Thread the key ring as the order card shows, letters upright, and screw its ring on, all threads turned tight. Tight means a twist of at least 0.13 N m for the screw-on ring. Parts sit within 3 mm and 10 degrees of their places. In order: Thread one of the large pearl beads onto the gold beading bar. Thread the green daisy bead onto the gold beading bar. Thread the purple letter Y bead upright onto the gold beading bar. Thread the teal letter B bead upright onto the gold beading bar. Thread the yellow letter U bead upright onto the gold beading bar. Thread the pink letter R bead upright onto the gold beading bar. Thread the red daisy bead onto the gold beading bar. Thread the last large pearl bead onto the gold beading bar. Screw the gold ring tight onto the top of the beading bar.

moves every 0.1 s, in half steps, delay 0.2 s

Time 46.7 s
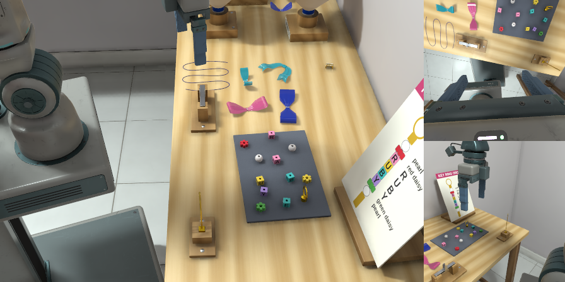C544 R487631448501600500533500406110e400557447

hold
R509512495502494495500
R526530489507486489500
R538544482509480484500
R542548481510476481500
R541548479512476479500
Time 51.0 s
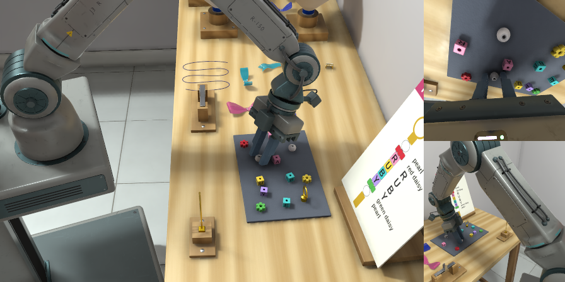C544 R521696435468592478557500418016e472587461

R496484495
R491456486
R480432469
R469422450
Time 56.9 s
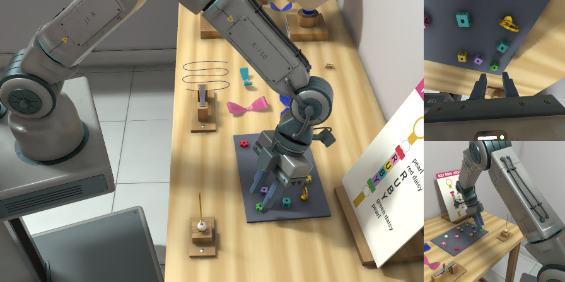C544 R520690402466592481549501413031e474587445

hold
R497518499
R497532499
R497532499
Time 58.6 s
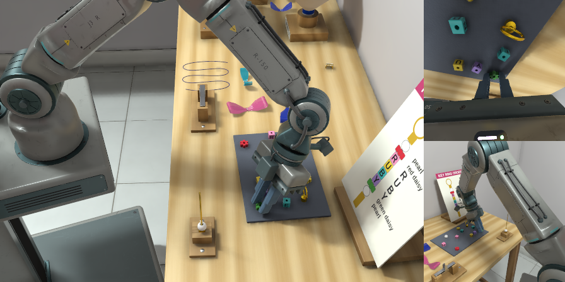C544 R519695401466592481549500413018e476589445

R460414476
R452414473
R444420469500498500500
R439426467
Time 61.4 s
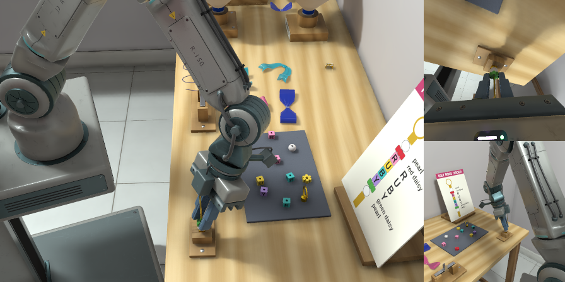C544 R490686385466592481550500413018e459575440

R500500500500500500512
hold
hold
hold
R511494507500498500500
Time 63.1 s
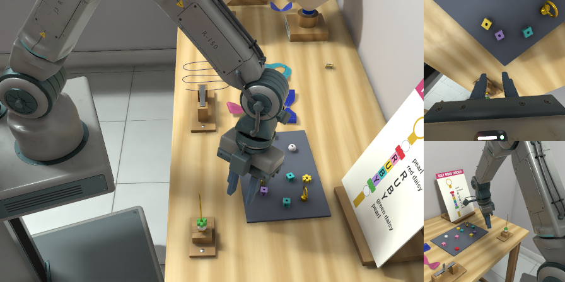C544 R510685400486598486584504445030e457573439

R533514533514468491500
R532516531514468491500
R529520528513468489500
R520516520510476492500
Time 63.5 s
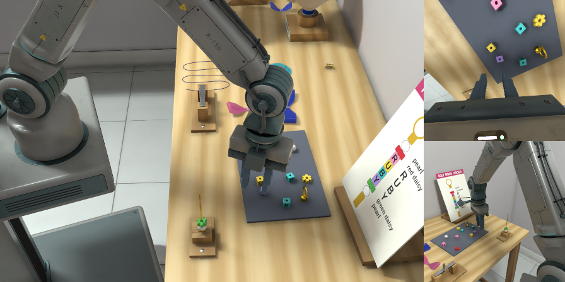C544 R518687407495600494595503468030e457574436

R510508509505488496500
hold
hold
hold
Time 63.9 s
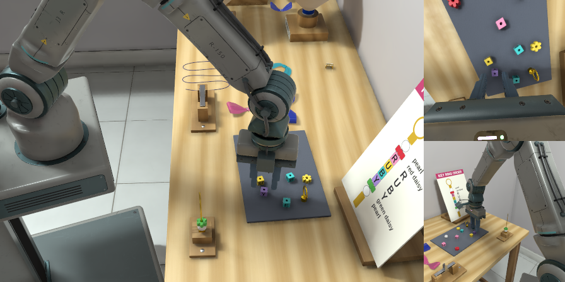C544 R522690411500600500599500485030e459575433

R500518500500502500500
R500534500500504500500
R500534500
R500522500500502500500
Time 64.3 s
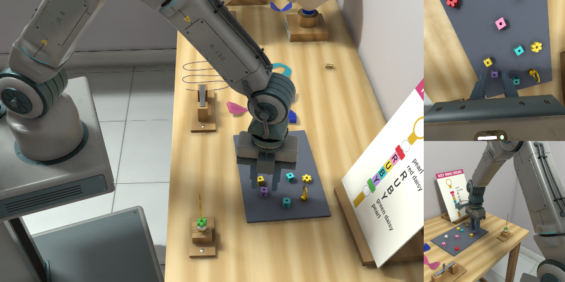C544 R522693411500600500599500484030e459576433

hold
R500504500
hold
hold
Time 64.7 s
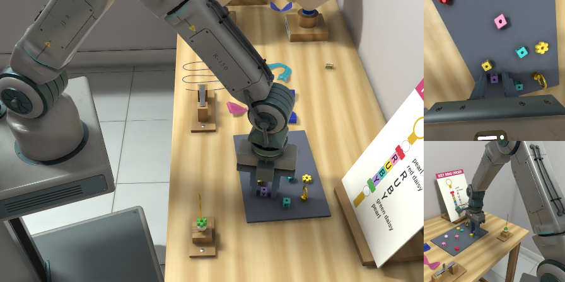C544 R523697411500600500599500483030e462578432

R500500500500500500470
hold
hold
hold
R500496500
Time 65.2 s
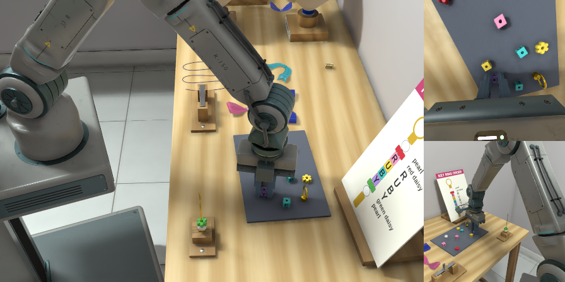C544 R523697411500600500599500483013e462578432

R497478497500506500500
R491458493500514500500
R486450490500524500500
R483454487500532500500
R481456483501536502500
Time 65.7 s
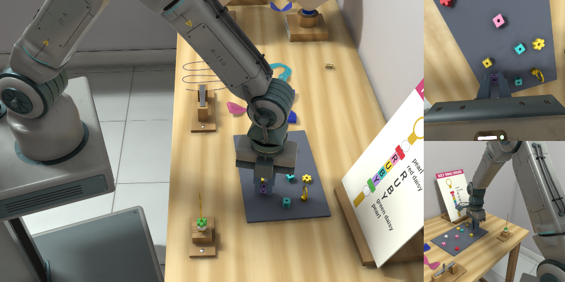C544 R522692410500600500598500478013e459576433

R479458482501536502500
R478460480498538501500
R476462481498538501500
R474462480500536500500
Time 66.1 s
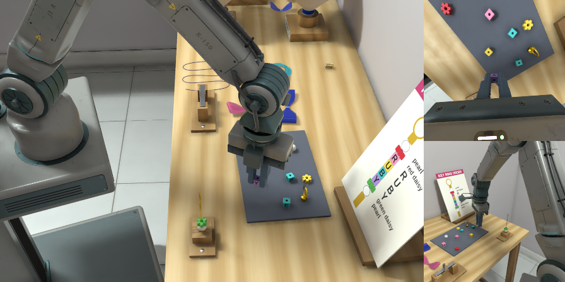C544 R518683407500600500589500455013e453571435

R474462480500536500500
R473464478500536500500
R473466478501536502500
R472468476501536502500
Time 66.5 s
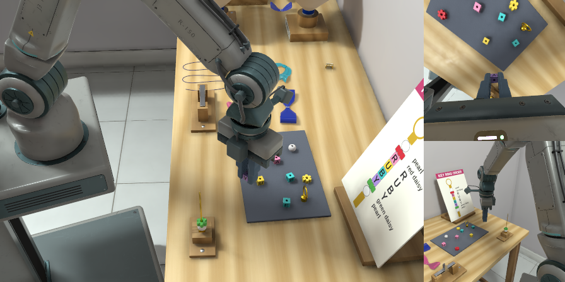C544 R512675403501600500573499432013e447568436

R470470475500536500500
R467470474500536500500
R467472474500536500500
R467474474500536500500
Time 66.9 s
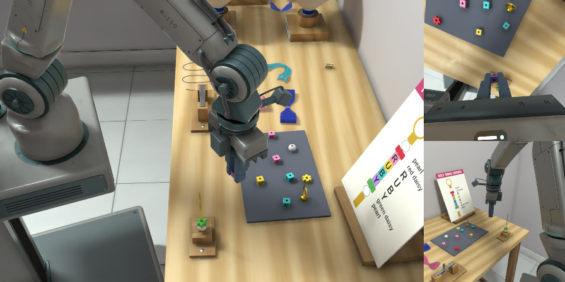C544 R506668398500600500553500415013e441565437

R467478474501536502500
R464482471501536502500
R464486471498536501500
R464490471498534501500
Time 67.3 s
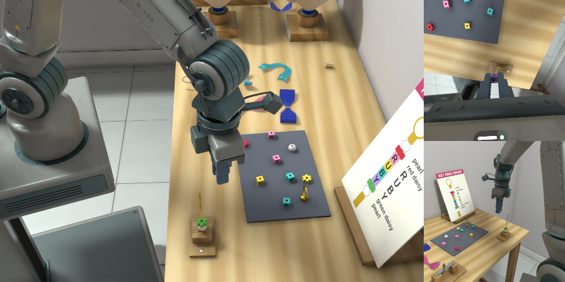C544 R499662392500600501528500404013e436563437

R467496474500530500500
R481500483500518500500
R494500494
hold
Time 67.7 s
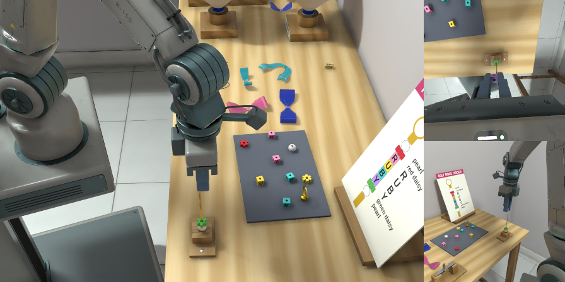C544 R492660386500600500503500400013e432562437

hold
R500510500
R500520500
R500522500
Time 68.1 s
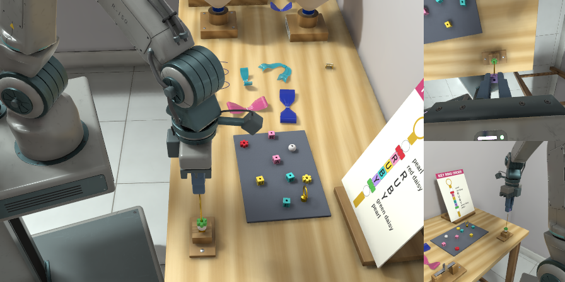C544 R491660385500600500501500400013e432561437

R500524500
R500544500
R500570500
R500584500
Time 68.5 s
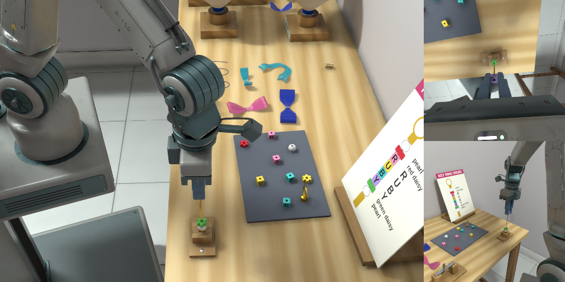C544 R491664385500600500501500400013e434562436

R500580500500502500500
R500556500
R500528500
R500508500
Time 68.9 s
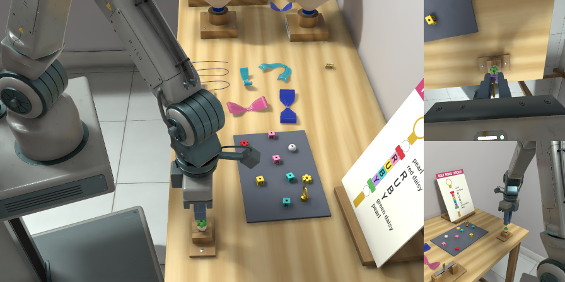C544 R491681385500600500500500400013e443566433

hold
hold
R500500500500500500512
hold
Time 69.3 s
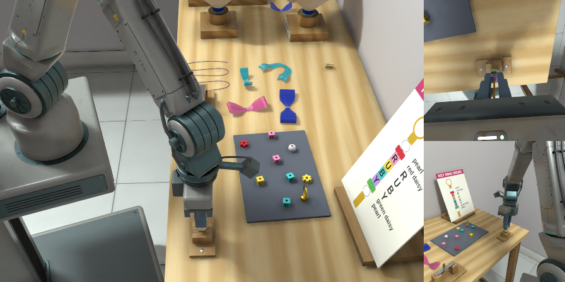C544 R491684385500600500500500400013e445567432

hold
hold
R513494500
R536488500
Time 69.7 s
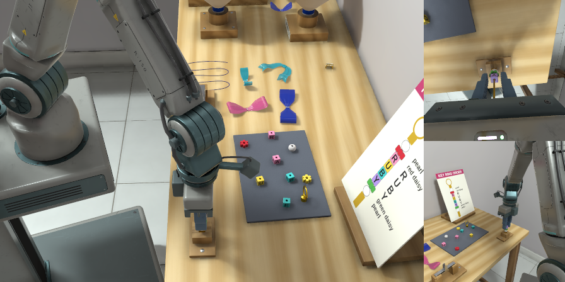C544 R491684385500600500500500400025e445567432

R560488512500494500500e529512511
R573494531500486500500
R577500549500480500500
R575504560500478500500
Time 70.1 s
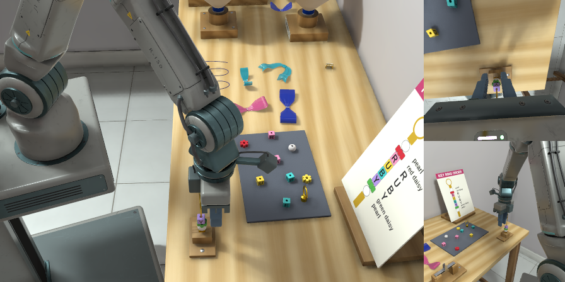C544 R500682387500600500503500400025e448569433

R573508567500478500500
R574512569499478498500
R571514568499478498500
R569516567500478500500
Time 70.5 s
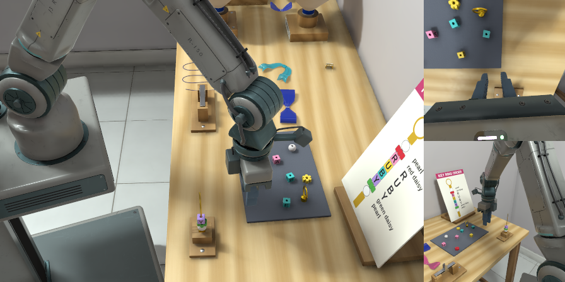C544 R516683400500600500519500402025e455572437

R564518564502480499500
R557518558502482499500
R547518547500486500500
R538518535500488500500
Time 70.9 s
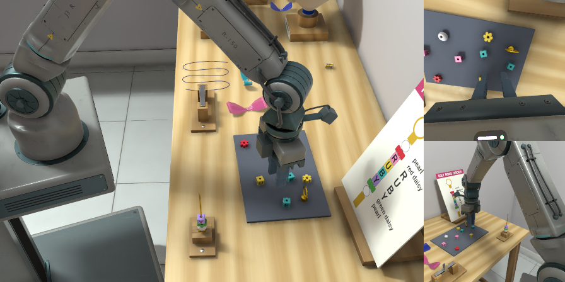C544 R530687414500600500534500406025e463577441

R525514521499492498500
R510506509
hold
hold
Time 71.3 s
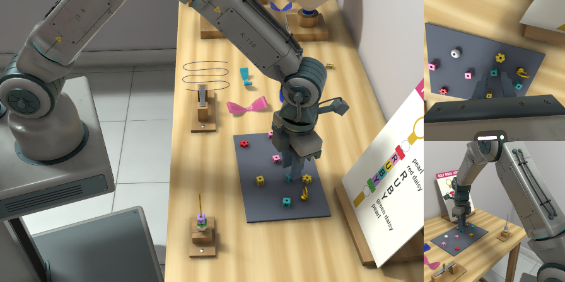C544 R537690420500600500541500409025e468582443

hold
hold
R499518498
R499534498
R500534500
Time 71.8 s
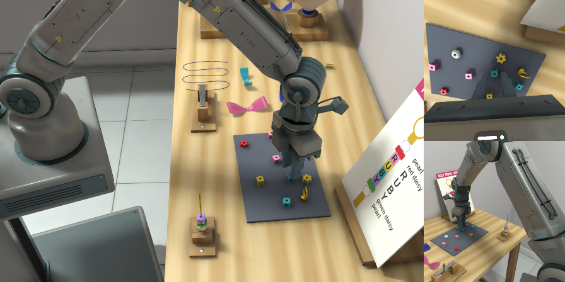C544 R537691421501600500541499409025e468582443

R501520502500502500500
hold
R500502500
hold
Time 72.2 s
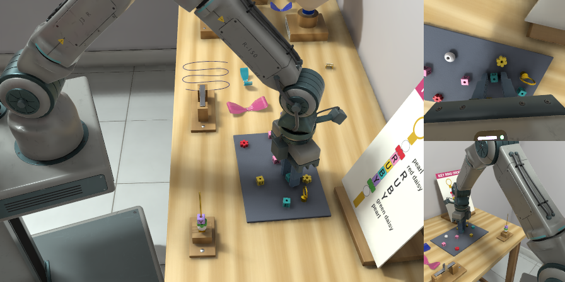C544 R537697421500600500540500408025e471584443

hold
R500500500502500499475
hold
R500500500500500500500
hold
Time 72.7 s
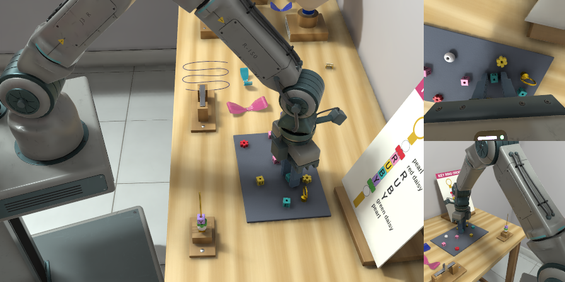C544 R537697421501600500540500408014e471584443

R494484496
R485458488500504500500
R470434477500510500500
R454422466500514500500
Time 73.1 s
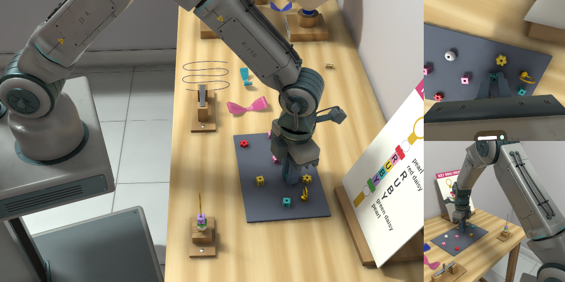C544 R536694420500600500540500408013e470584443

R439420454500518500500
R432424448500518500500
R427430444501518502500
R424438442501518502500
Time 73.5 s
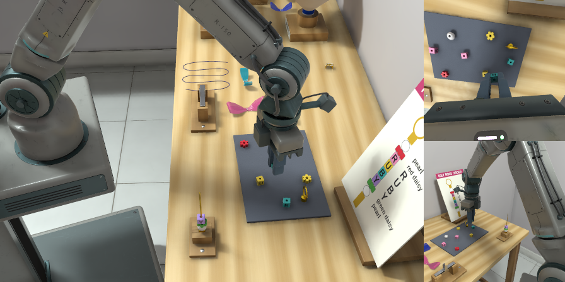C544 R526678412501600500529500404013e459574442

R421444439501520502500
R418452438501520502500
R418462438500518500500
R422472443498516501500
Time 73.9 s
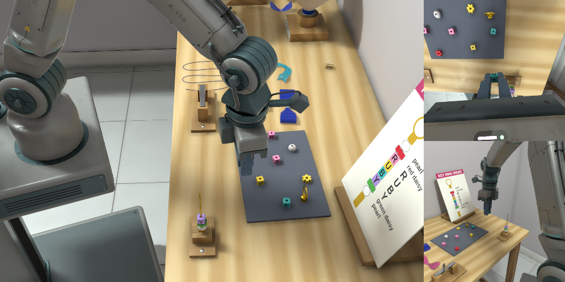C544 R509665399501600500515500401013e444566439

R434484452498514501500
R449494459501512502500
R466498472
R485500488500502500500
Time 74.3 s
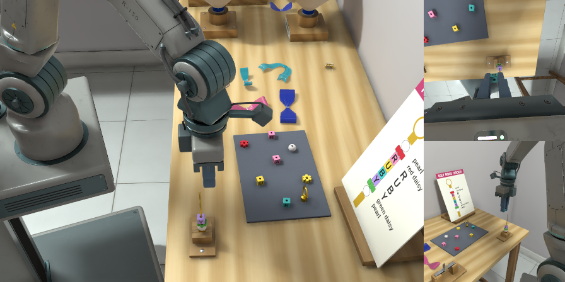C544 R494660388501600500504500400013e433562438

hold
hold
R500500500
R500504500
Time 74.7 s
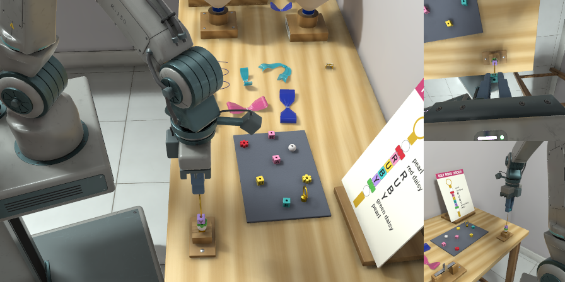C544 R491660385501600500502500400013e432561437

R500514500
R502520499
R502520499
R500530500
R500550500
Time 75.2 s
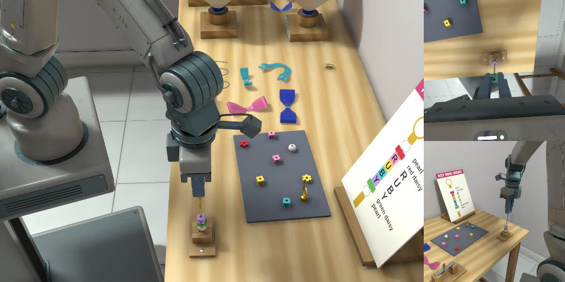C544 R491663385501600500502500400013e433562437

R500566500
R500570500
R500556500
R500534500
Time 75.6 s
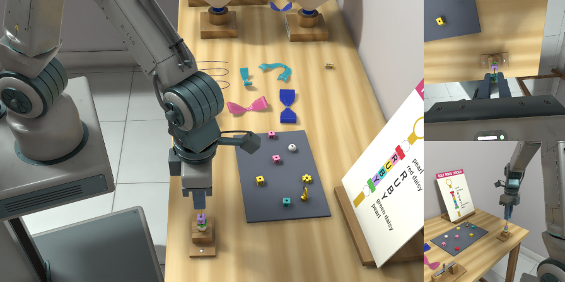C544 R491672385500600500502500400013e438564435

R500516500
R498506501
hold
hold
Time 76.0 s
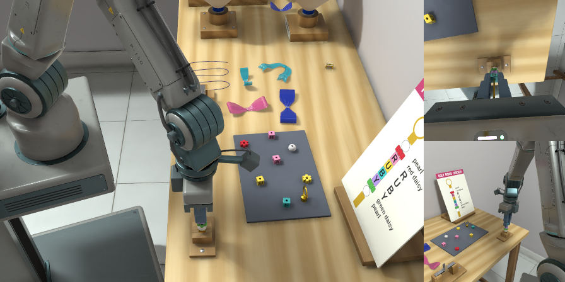C544 R491681385501600500502500400013e443566433

R500500500500500500512
hold
hold
hold
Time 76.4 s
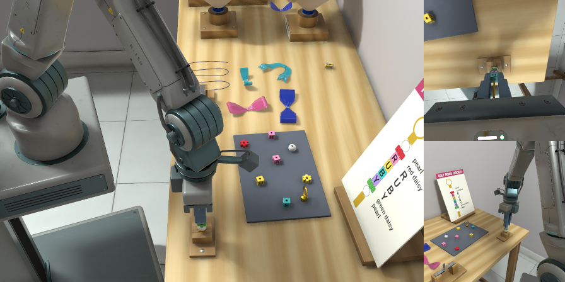C544 R491681385501600500502500400017e443566433

R504500501
R526498501
R549496506e531514508
R563498526500494500500
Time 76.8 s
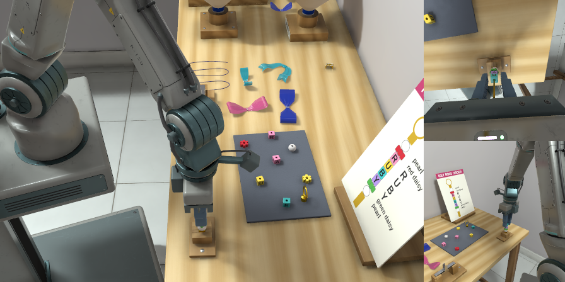C544 R491681385501600500502500400025e443566433

R565504551500488500500
R560510567500484500500
R555516576500484500500
R552520579500484500500
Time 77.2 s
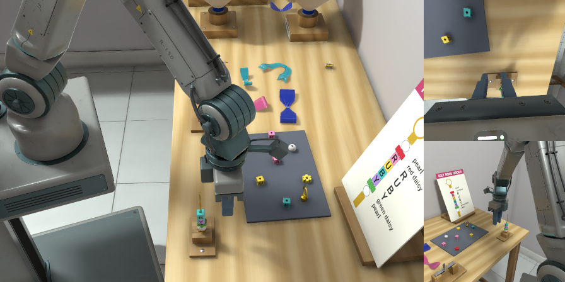C544 R504681392501600500508500400025e449569435

R547520579500484500500
R542522570500486500500
R535524562499488498500
R528524547499490498500
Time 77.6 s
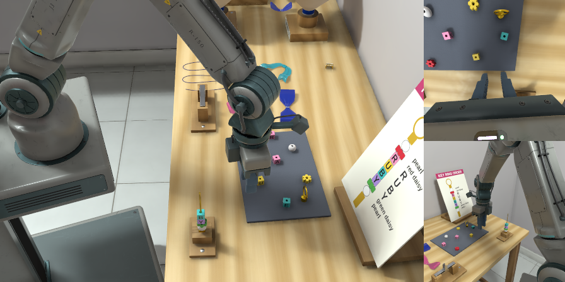C544 R515685409500600500520500402025e454571441

R520522533500492500500
R512512517
hold
hold
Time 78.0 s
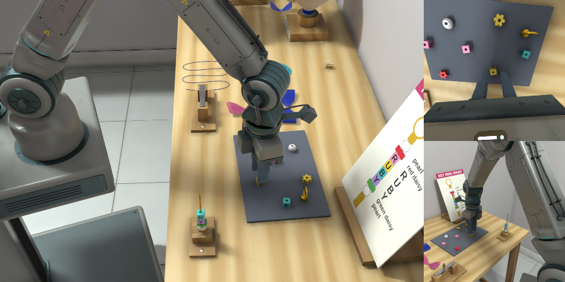C544 R521690418500600500526500404025e459574444

hold
R500518500
R500534500
R500532500
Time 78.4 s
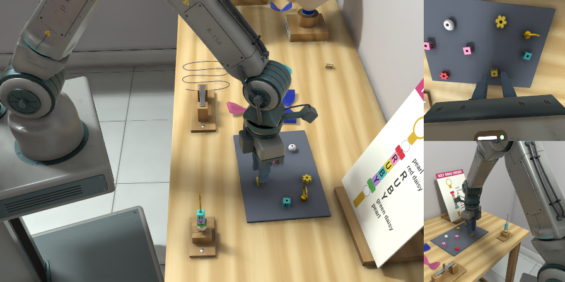C544 R521691419500600500526500404025e459574445

R500520500
R500510500
hold
hold
